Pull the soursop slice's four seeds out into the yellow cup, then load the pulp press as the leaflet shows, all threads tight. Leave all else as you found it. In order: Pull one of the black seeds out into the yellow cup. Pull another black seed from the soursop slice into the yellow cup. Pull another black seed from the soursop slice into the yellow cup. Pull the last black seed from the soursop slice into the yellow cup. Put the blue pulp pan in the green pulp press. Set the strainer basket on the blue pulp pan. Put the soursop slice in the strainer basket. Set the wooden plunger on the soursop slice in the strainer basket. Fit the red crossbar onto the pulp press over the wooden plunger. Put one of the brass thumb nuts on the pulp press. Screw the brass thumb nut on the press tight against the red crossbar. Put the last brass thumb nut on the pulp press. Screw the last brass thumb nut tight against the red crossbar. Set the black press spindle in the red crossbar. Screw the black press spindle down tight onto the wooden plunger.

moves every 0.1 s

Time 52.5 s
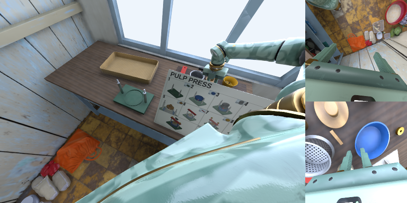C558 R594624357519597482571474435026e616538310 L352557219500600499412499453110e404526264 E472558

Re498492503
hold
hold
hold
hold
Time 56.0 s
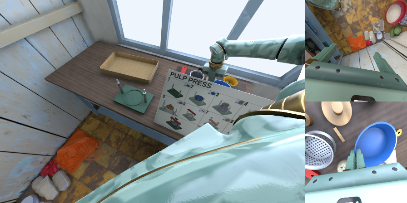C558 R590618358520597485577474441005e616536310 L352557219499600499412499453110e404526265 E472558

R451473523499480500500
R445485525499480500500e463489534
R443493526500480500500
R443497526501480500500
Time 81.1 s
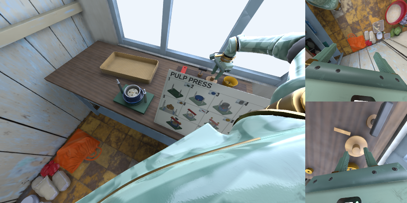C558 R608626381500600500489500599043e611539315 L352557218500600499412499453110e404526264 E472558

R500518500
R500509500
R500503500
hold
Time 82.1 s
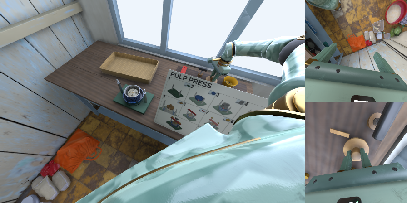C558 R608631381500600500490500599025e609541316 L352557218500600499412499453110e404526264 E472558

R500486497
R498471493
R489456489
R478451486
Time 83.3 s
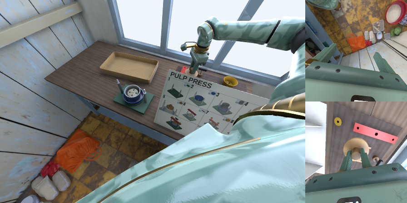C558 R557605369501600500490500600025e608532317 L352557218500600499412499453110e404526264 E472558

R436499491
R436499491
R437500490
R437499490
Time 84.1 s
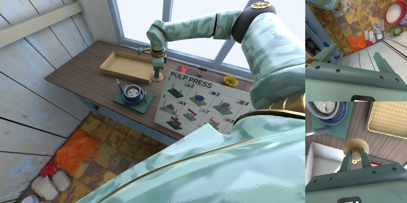C558 R504604359500600500490500600025e573531335 L353557218500600499412499453110e404526264 E472558

R440499479
R442499474
R446499470
R452500468
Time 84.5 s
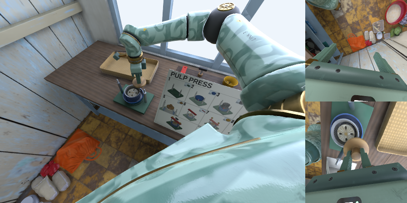C558 R480604348501600500491500600025e552532337 L353557218500600499412499453110e404526264 E472558

R465505474
R478509483
R490507492
R497502497
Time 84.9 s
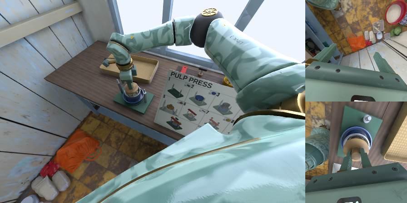C558 R471607342500600500491500600025e542535336 L353557218500600499412499453110e404526264 E472558

hold
hold
R501508500
R502516500
R502518500
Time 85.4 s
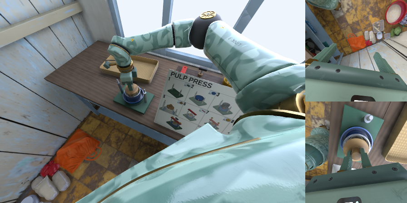C558 R472610342500600500491500600025e542537336 L353557218500600499412499453110e404526264 E472558

R501514501
R500511500
R500509499
hold
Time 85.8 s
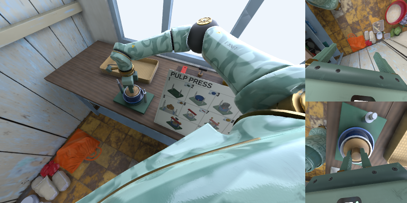C558 R472615342500600500491500600025e541540335 L353557218500600499412499453110e404526264 E472558

R501501500
hold
hold
R500500499500500500513
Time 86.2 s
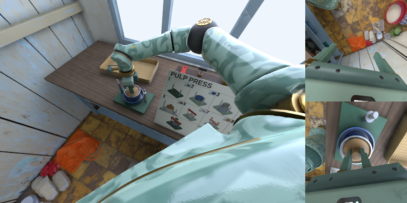C558 R472616342500600500491500600030e542540335 L353557218500600499412499453110e404526264 E472558

hold
hold
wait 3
R501486500
R502473501500501500503
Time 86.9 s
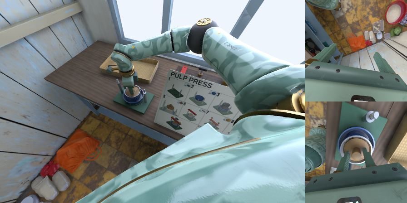C558 R472614342500600500491500600038e542539335 L353557218500600499412499453110e404526264 E472558

R511470507500508500500
R522476515500517500500
R535489525500527500500
R544502532500533500504
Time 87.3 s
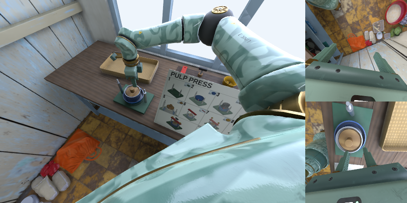C558 R480605348500600500514500599041e551534337 L353557218500600499412499453110e404526264 E472558

R550510534500536500500
R551512533500537499503
R552513532500537499500
R552513531500537499503
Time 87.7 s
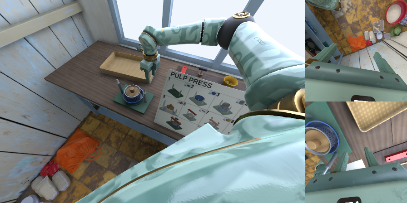C558 R498609361500600500557500582048e567538336 L353557218500600499412499453110e404526264 E472558

R553513531500537500500
R553513529500536500500
R553513529501536499500
R553513529501537499500
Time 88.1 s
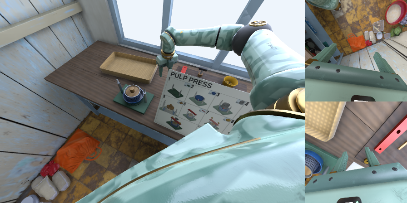C558 R524615375500600500594500535051e580541333 L353557218500600499412499453110e404526264 E472558

R553513528500537499500
R553513528500536500500
R552513527501535500500
R548514525501533499500
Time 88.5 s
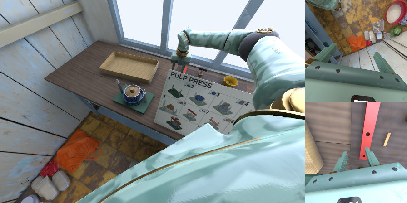C558 R546621387500600500598500482051e587545330 L353557218500600499412499453110e404526264 E472558

R535515519500523499500
R521515512500513500500
R509509505
hold
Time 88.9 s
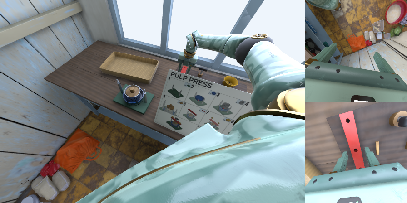C558 R557627393500600499591500459051e586548330 L353557218500600499412499453110e404526264 E472558

hold
hold
hold
hold
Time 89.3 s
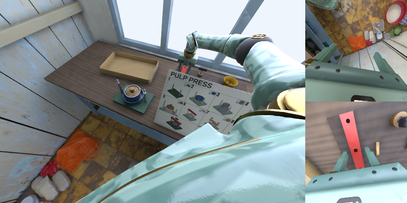C558 R557627393500600500591500460051e586548330 L353557218500600499412499453110e404526264 E472558

R499509499
R497518499
R497520499
R499516500
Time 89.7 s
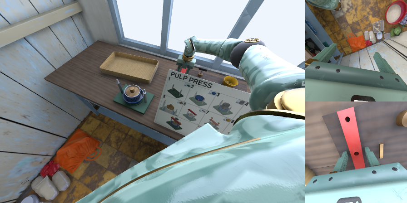C558 R556633393500600500592500460051e583551330 L353557218500600499412499453110e404526264 E472558

R500508500
hold
hold
R500499499500501500460
R500500499500501500460
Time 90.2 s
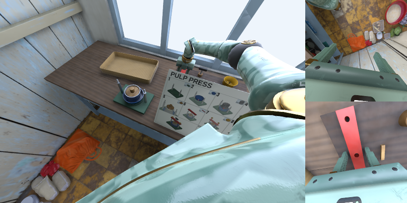C558 R556635393500600500591500459051e582553330 L353557218500600499412499453110e404526264 E472558

R501500500500500500460
R500500500500500500490
R500500500500500499490
R500500500500500500490
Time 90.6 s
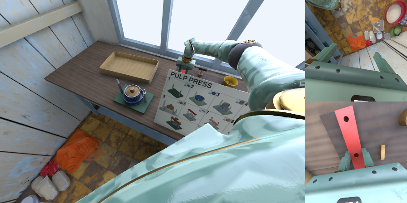C558 R556635393500600500591500459034e582553330 L353557218500600499412499453110e404526264 E472558

hold
hold
hold
hold
R499487499500499499500
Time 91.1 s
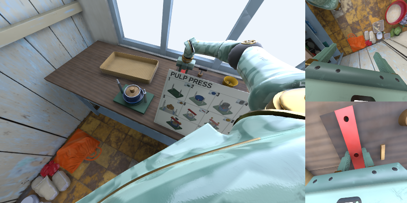C558 R556635393500600500591500459034e582553330 L353557218500600499412499453110e404526264 E472558

R495472497500497500500e510481500
R484459492501490500500
R473453484500483500500
R461457478500478500500
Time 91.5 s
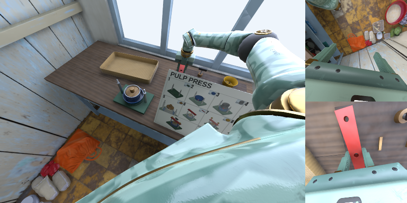C558 R550621390500600501596500472034e587544330 L352557218500600499412499453110e404526264 E472558

R454465475499477500500
R450472473499477500500
R448475471500476501500
R447478470500476501500
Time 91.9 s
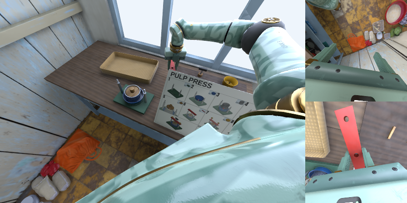C558 R530608379500600500600500505034e584538332 L352557218500600499412499453110e404526264 E472558

R448479470500477500500
R448481469499477500500
R448482467499477501500
R449484466500477501500
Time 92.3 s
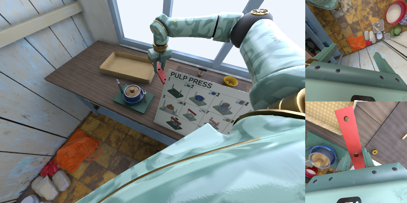C558 R508601366500600500592500538034e573535335 L352557218500600499412499453110e404526264 E472558

R450486465500477500500
R450488463500477500500
R450490462500477500500
R452493461500477501500
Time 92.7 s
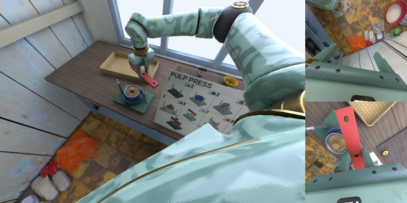C558 R486596350501600501574499567034e557532337 L352557218500600499412499453110e404526264 E472558

R453495459499477501500
R455496460499477501500
R458497462500479500500
R468502471500486500500
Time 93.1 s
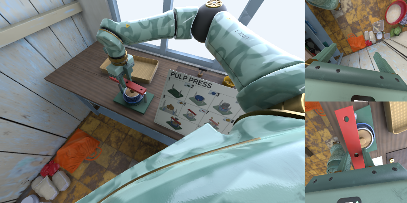C558 R467595334501600500549500587034e540531335 L352557218500600499412499453110e404526264 E472558

R479507481500492501500
R491506492
hold
R501498500500500500500
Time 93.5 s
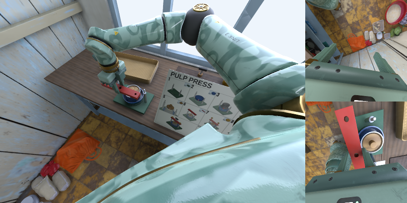C558 R461597329500600500542500591034e534532334 L352557218500600499412499453110e404526264 E472558

hold
hold
R507500508
R514500518
R519501526
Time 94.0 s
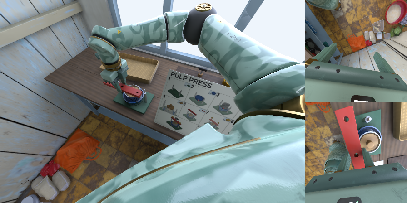C558 R464598333500600500542500591034e537532334 L353557218500600499412499453110e404526264 E472558

R520502527
R516504520
R510507512
R504508505
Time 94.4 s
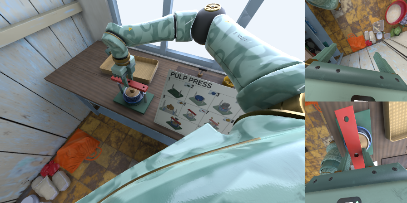C558 R471600341500600500542500591034e542533336 L352557218500600499412499453110e404526264 E472558

R501507501
hold
R500500499
hold
hold
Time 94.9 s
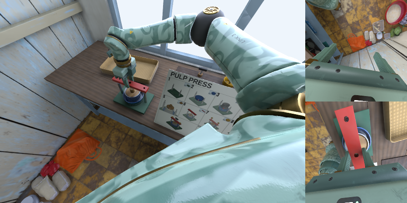C558 R471602342500600500542500591034e542534336 L352557218500600499412499453110e404526264 E472558

R501506499
R501512499
R501513500
R500509500
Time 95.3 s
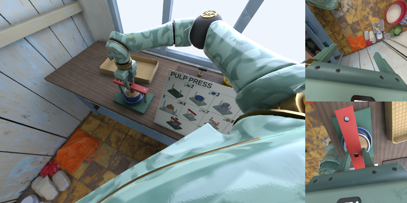C558 R471606342500600500542500591034e542536336 L352557218500600499412499453110e404526264 E472558

R500505499
hold
hold
R500499500500501500516
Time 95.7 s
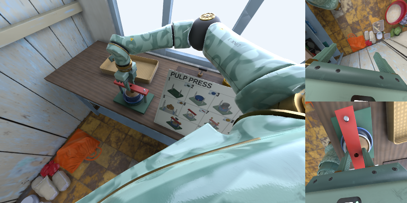C558 R471608342500600500542500591034e542537336 L352557218500600499412499453110e404526264 E472558

hold
hold
hold
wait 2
R502487500
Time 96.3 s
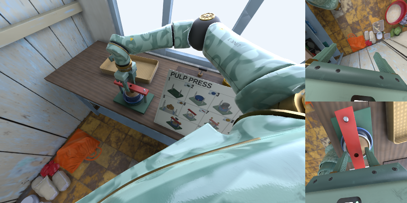C558 R471608342501600500543500590050e542537336 L352557218500600499412499453110e404526264 E472558

R505475502500498500500
R516473511500492501500
R529479520500485500497
R541490529500481500500
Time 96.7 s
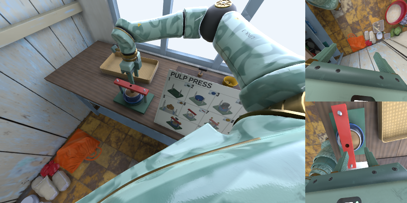C558 R479598348500600501529499596047e549531337 L352557218500600499412499453110e404526264 E472558

R548499532500478500500
R552505532500477500500
R554507528500477500500
R557508520499477500500
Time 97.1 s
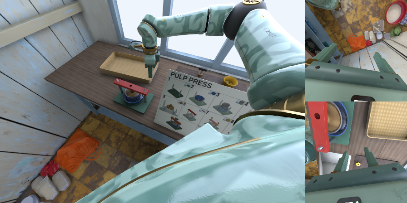C558 R501600361500600500496500600047e566530336 L352557218500600499412499453110e404526264 E472558

R559507512500477500497
R560507500500477500500
R558509489500477499500
R553518482500477499500
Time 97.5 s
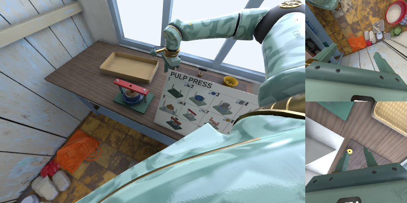C558 R526604360500600500463500593044e587530331 L352557218500600499412499453110e404526264 E472558

R545529480500478500500
R532541483500481500500
R520547490500486500500
R510542495499493499500
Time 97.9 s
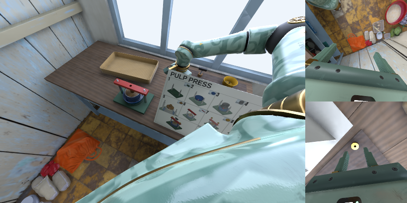C558 R538622354500600500442500581044e598536325 L352557218500600499412499453110e404526264 E472558

R504530498
R500515499500500500500
hold
hold
hold
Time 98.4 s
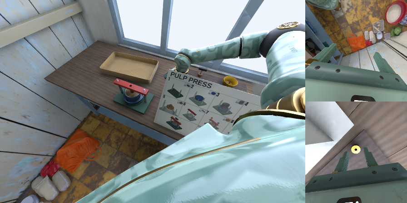C558 R538628354500600500441500581044e597539326 L352557218500600499412499453110e404526264 E472558

R501509499
R502517499
R501519499
R500514500e494503503
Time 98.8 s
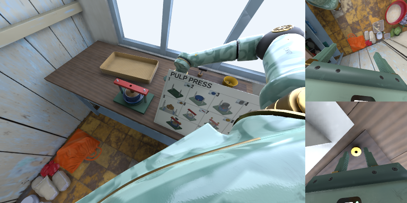C558 R539633354500600500441500581044e596541326 L352557218500600499412499453110e404526264 E472558

R500508500
hold
hold
R500499499500500500460
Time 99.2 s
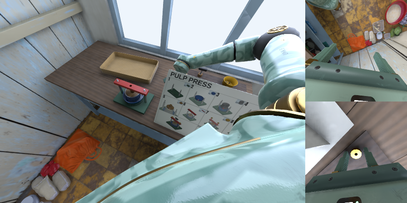C558 R539635354500600500441500581044e594542327 L352557219500600499412499453110e404526264 E472558

R500499499500500500460
R500499500501500500464
hold
R500499500500500500500
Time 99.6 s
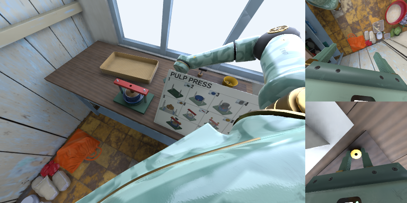C558 R539635354500600500441500581029e595542327 L352557219500600499412499453110e404526264 E472558

hold
hold
hold
R494490502500497500500
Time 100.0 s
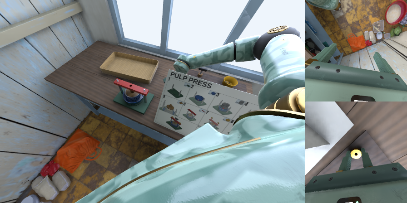C558 R539635354500600500441500581029e594542327 L352557219500600499412499453110e404526264 E472558

R486480506500492500500
R471476514500486500500
R458476519500480500500
R449476520500477500500
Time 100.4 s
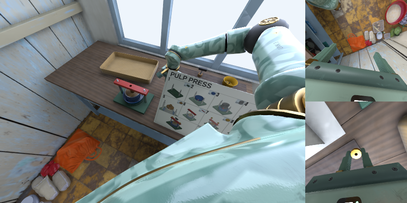C558 R525625360500600500424500565029e586538331 L352557218500600499412499453110e404526264 E472558

R445476518500476501500
R444476512500476501500
R443476505500476500500
R443476499500477500500
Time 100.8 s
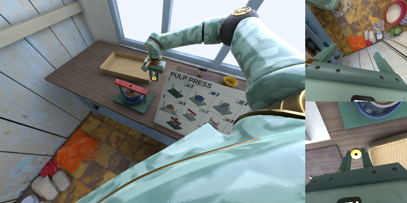C558 R501615364501600500406501535029e566534336 L352557218499600499412499453110e404526264 E472558

R443476495500477500500
R444477492500476501500
R444477489500476501500
R444477487500476501500
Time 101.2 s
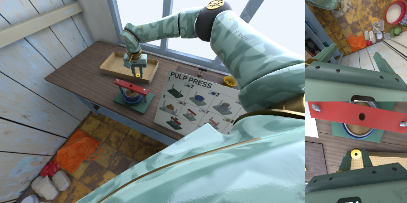C558 R477606361500600500400500501029e545531336 L352557218499600499412499453110e404526264 E472558

R444477486500476500500
R446478487500477500500
R450481488500479501500
R462491490500486501500
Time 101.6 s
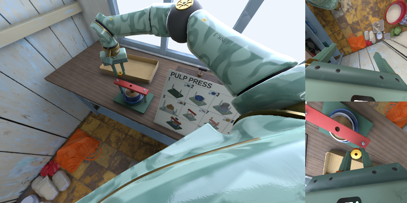C558 R455597355500600500405500470029e523528329 L352557219500600499412499453110e404526264 E472558

R476500493501492501500
R489503497
hold
hold
hold
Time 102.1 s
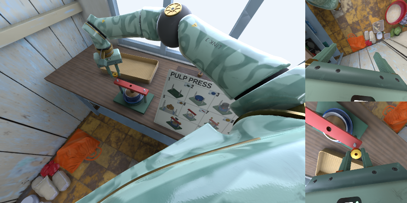C558 R451598354500600501406500466029e517530326 L352557219500600499412499453110e404526264 E472558

R503503494
R505506488
R504508490
R502507496
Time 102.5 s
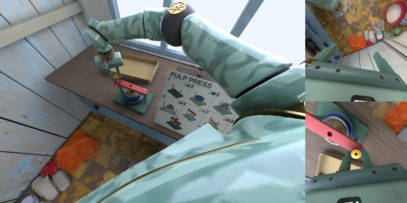C558 R452600351500600501406500466029e519530327 L352557219500600499412499453110e404526264 E472558

R501505500
hold
hold
R500501500500500500500
R500503500500504500500
